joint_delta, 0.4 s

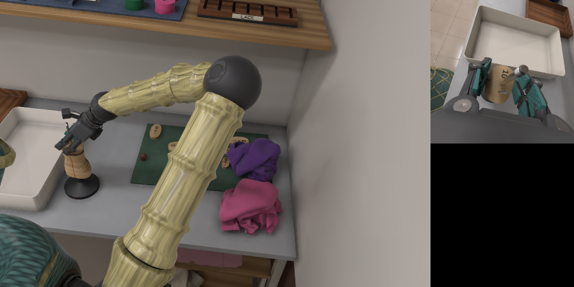R joints 137 21 46 118 -16 -21 -53, 612 128 222, 2 65 -76, 100 -3 0, 53. Torso joints 562. Base. Camera -204 -415 1058, 74 6 -67, 15 -99 8

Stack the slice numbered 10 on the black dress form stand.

R461530514510495530475497 B500500500
